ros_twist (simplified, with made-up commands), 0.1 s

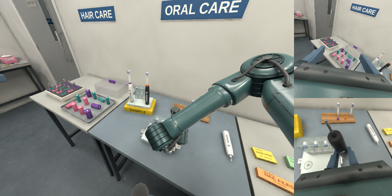R 410 -156 130, 54 -53 -65, -49 -83 27, 27. L 413 464 392, 97 11 -19, 12 -99 4, 110. Base. Head -3 34. Camera 118 -4 520, 82 -4 -57, -5 -100 0

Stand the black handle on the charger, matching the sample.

right_twist: {linear: {x: 0.012, y: 0.058, z: 0.020}, angular: {x: 0.41, y: -0.39, z: -0.49}}
right_gripper: {position: 0.000}
left_twist: {linear: {x: 0.000, y: 0.000, z: 0.000}, angular: {x: 0.00, y: 0.00, z: 0.00}}
left_gripper: {position: 0.110}
cmd_vel: {linear: {x: 0.000, y: 0.000}, angular: {z: 0.00}}
head: {pan: 0.00, tilt: 0.00}
